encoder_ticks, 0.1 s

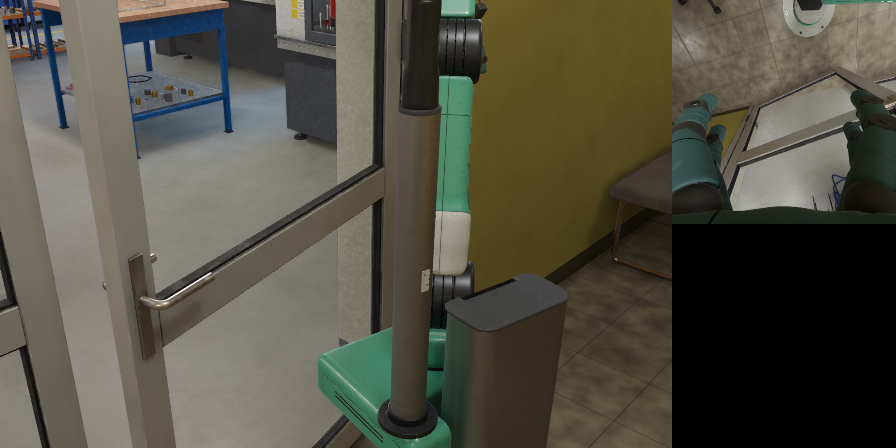R joints 41 10 55 0 115 -131, 333 -237 1447, 0 0 -100, 0 100 0, 126, tips 18 -74 147, 18 73 147, -18 73 147, -18 -73 147. Torso joints 871. Camera -727 701 1775, 76 -49 -42, -54 -84 -1
2513,2163,2668,2048,3358,559,126,18,-74,147,18,73,147,-18,73,147,-18,-73,147,871

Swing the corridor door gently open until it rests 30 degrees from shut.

2503,2151,2701,2056,3339,578,108,18,-62,147,18,62,147,-18,62,147,-18,-62,147,871
